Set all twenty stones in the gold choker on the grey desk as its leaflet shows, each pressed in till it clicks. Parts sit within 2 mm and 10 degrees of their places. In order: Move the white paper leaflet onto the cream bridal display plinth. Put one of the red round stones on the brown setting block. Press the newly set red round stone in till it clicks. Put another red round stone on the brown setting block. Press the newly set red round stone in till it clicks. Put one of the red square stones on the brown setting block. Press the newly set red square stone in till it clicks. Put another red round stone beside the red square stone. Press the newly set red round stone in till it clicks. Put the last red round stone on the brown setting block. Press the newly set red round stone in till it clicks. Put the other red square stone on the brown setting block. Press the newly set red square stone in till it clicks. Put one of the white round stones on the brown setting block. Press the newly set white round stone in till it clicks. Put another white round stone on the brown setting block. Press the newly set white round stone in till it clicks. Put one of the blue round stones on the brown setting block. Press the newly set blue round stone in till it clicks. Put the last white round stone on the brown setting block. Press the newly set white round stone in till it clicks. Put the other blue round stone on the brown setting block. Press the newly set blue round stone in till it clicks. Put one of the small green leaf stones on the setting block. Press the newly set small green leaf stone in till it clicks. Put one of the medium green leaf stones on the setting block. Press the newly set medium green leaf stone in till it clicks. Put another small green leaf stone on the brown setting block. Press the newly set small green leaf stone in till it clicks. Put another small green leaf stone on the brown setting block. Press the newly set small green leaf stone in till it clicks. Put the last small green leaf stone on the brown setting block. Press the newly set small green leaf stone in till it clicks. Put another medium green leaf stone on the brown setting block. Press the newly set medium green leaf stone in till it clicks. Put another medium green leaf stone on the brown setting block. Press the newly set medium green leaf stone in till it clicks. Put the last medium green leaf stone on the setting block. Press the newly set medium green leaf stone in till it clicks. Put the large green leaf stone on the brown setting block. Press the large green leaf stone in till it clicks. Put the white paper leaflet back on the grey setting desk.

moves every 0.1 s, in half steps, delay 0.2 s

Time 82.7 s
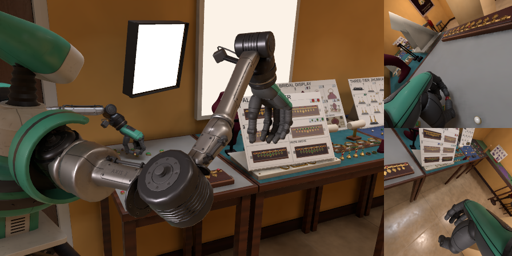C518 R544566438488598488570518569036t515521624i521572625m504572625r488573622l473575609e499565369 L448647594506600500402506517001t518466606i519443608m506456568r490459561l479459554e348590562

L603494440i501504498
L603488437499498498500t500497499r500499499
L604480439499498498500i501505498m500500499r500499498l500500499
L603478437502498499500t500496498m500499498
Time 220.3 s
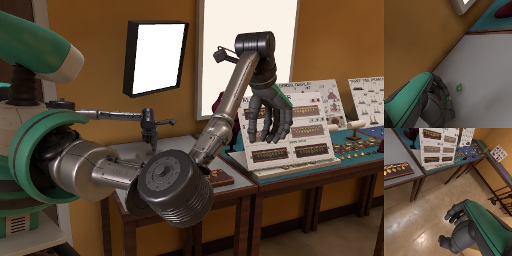C518 R544567438488598488570518569036t515521624i521572625m504572625r488573622l473575609e499565369 L469648608500600507508507401002t518466606i519443609m507456565r490459558l479460552e390590558

L543506448500488500500m500499499r499499499l500499499
L522504473
L510502490500498500500
hold
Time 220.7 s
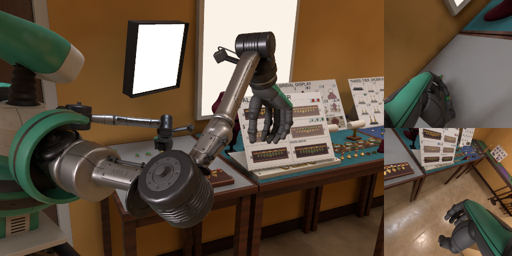C518 R544567438487598488570518569036t515521624i521572625m504572625r488573622l473575609e499565369 L481649595499600508519508402002t518466606i519443609m507456563r490458556l478459551e402591550

hold
hold
L500506500
L498512501
L498514501
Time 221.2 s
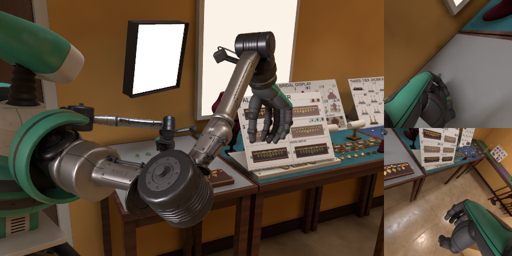C518 R544567438487598488570518569036t515521624i521572625m504572625r488573622l473575609e499565369 L482650595499600507519507402003t518466606i519443609m507455563r490458556l478458551e403592550

L500510500
L500506500
hold
hold
